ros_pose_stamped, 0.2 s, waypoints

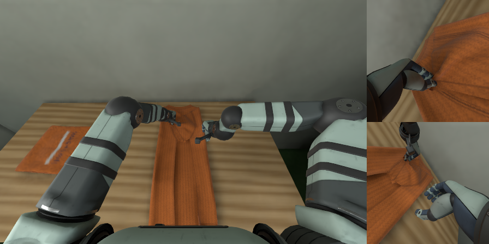R 479 -109 139, -1 -1 -100, 99 14 -1, 39, tips 13 13 104, 18 65 105, 4 65 105, -10 66 102. L 643 63 27, -1 0 -100, -97 26 1, 0, tips 13 -31 106, 18 -42 106, 3 -42 106, -11 -38 102. Base. Head 0 52. Camera 131 -1 688, 61 0 -79, 0 -100 0
right_pose: {position: {x: 0.4789, y: -0.1092, z: 0.1389}, orientation: {x: -0.656, y: -0.755, z: 0.005, w: 0.001}}
right_gripper: {position: 0.0393}
right_thumb: {thumb_x: 0.0126, thumb_y: 0.0134, thumb_z: 0.1042}
right_index: {index_x: 0.0177, index_y: 0.0654, index_z: 0.1053}
right_middle: {middle_x: 0.0035, middle_y: 0.0652, middle_z: 0.1053}
right_ring: {ring_x: -0.0105, ring_y: 0.0658, ring_z: 0.1020}
left_pose: {position: {x: 0.6425, y: 0.0634, z: 0.0266}, orientation: {x: 0.608, y: -0.794, z: -0.001, w: 0.004}}
left_gripper: {position: 0.0000}
left_thumb: {thumb_x: 0.0131, thumb_y: -0.0310, thumb_z: 0.1055}
left_index: {index_x: 0.0182, index_y: -0.0422, index_z: 0.1055}
left_middle: {middle_x: 0.0030, middle_y: -0.0415, middle_z: 0.1063}
left_ring: {ring_x: -0.0109, ring_y: -0.0382, ring_z: 0.1023}
base: {forward: 0.0000, left: 0.0000, turn_left: 0.000}
head: {pan: -0.001, tilt: 0.906}

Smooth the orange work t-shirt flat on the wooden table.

right_pose: {position: {x: 0.4789, y: -0.1093, z: 0.1388}, orientation: {x: -0.656, y: -0.755, z: 0.005, w: 0.001}}
right_gripper: {position: 0.0397}
right_thumb: {thumb_x: 0.0127, thumb_y: 0.0133, thumb_z: 0.1042}
right_index: {index_x: 0.0177, index_y: 0.0660, index_z: 0.1053}
right_middle: {middle_x: 0.0035, middle_y: 0.0653, middle_z: 0.1053}
right_ring: {ring_x: -0.0105, ring_y: 0.0659, ring_z: 0.1019}
left_pose: {position: {x: 0.6465, y: 0.0599, z: 0.0254}, orientation: {x: 0.608, y: -0.794, z: -0.001, w: 0.005}}
left_gripper: {position: 0.0002}
left_thumb: {thumb_x: 0.0190, thumb_y: -0.0743, thumb_z: 0.0775}
left_index: {index_x: 0.0141, index_y: -0.0162, index_z: 0.0896}
left_middle: {middle_x: 0.0051, middle_y: -0.0268, middle_z: 0.0969}
left_ring: {ring_x: -0.0109, ring_y: -0.0389, ring_z: 0.1023}
base: {forward: 0.0001, left: 0.0000, turn_left: 0.000}
head: {pan: 0.002, tilt: 0.907}
